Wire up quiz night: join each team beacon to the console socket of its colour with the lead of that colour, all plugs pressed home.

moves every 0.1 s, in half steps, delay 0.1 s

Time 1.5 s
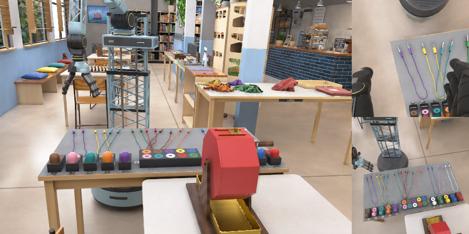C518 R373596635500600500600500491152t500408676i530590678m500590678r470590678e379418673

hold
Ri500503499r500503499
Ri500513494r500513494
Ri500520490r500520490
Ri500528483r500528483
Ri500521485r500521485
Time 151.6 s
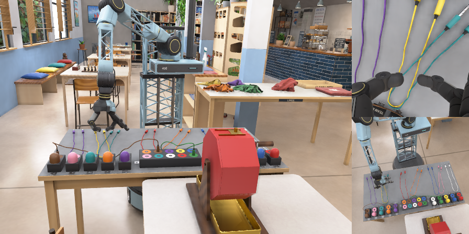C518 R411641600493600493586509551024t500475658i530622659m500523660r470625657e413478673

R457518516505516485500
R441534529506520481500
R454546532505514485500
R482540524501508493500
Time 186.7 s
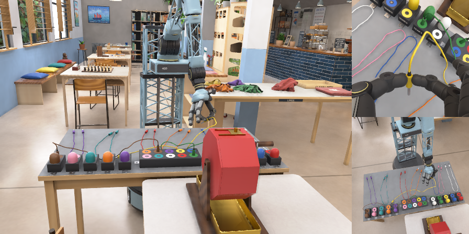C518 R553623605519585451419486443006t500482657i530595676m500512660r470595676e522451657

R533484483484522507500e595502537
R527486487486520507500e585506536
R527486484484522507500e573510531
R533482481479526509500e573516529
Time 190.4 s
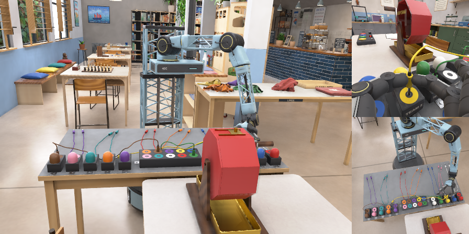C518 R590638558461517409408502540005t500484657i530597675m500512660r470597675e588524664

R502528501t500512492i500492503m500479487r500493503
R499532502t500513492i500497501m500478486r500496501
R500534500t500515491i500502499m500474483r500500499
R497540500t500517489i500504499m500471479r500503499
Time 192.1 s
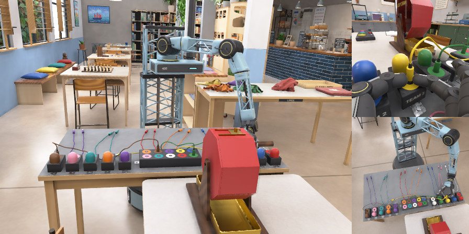C518 R591646558461517409408502540010t500482657i530594677m500515661r470594676e588531663

Rt500493501i500517491m500506499r500520489
Ri500520488m500503499r500522486
Rt500496502i500516489r500516489
Ri500513490m500499501r500511491
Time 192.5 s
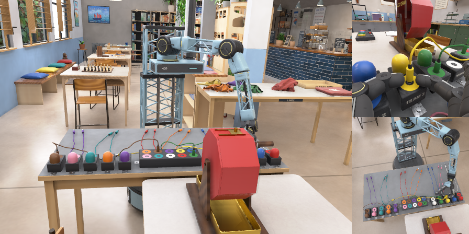C518 R590646558461517409408503540020t500477657i530613666m500520660r470615665e588531663

R498492499503500500500t500501501i500509493m500499500r500507494
R500476497506500500500t500506498i500501499m500494497r500501499
R500460494511500499500t500511495i500496503m500487493r500498501
R500452494513500498500t500512495i500492507m500486492r500494505
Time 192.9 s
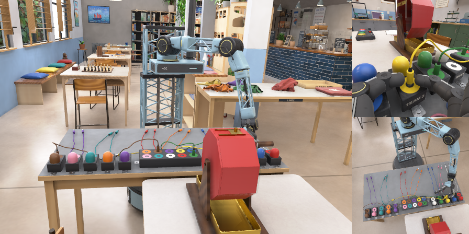C518 R591643558462521410408501539010t500481656i530619662m500514657r470620662e587525662

R500460494511502499500t500499502i500505496m500505503r500505496
R501476496506502500500t500496503i500506495m500506504r500506495
Rr500505496
Ri500505496m500503501r500505496
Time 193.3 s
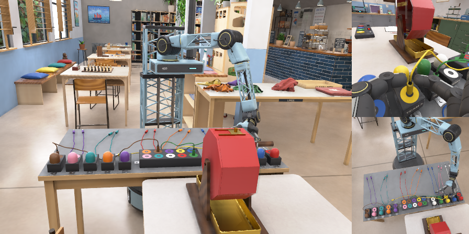C518 R591638557461526411408500540015t500480658i530621661m500518660r470620661e585517661

Rt500499500
hold
Rr500503497
Rm500499500r500503497
R498500499r500503497
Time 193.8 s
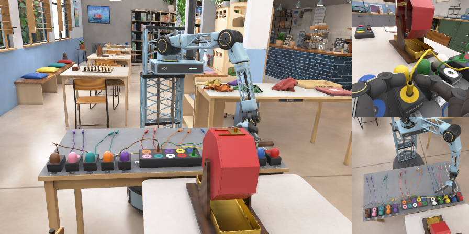C518 R590638557461525411408500540016t500479658i530625657m500518660r470622660e585517661

Rr500504496
hold
R500500500
hold
Rt500501500m500499500r500503497
R500504500t500505500m500495500
R500506500
R500508500t500505500m500495500r500503497
Rt500504500m500495500
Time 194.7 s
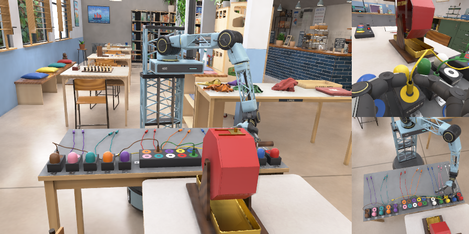C518 R591638557461525411408500540008t500483658i530625657m500514660r470621660e585519661

R498504499t500504500m500499500
R500504500t500504500m500501500e508506507
R500510500t500502498i500499500m500494497e505508504
R499516502t500510493i500496504m500479488r500501499e504516501
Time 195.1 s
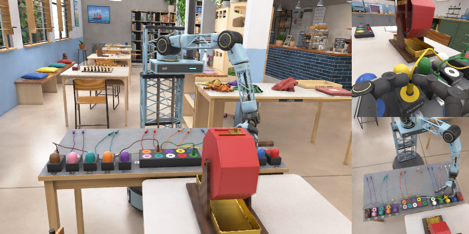C518 R591639557461525411408500540004t500486658i530625657m500514660r470621661e586519662

R499522502t500518486i500493506m500468476r500497502
R500526503t500521485i500492506m500465472r500494505
R500520503i500492506m500466473r500494505
R500516503i500492506m500466474r500495503
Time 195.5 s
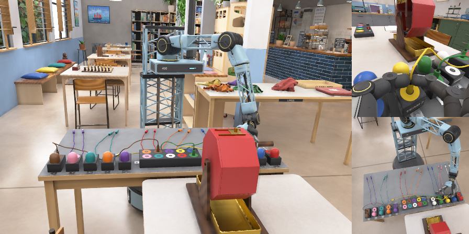C518 R590641557461525411408500540000t500488656i530616664m500510658r470614666e586521661

Ri500492505r500496503
Ri500492505r500496503
Ri500492505r500495503
R502512504t500518490i500496503m500469479r500497501
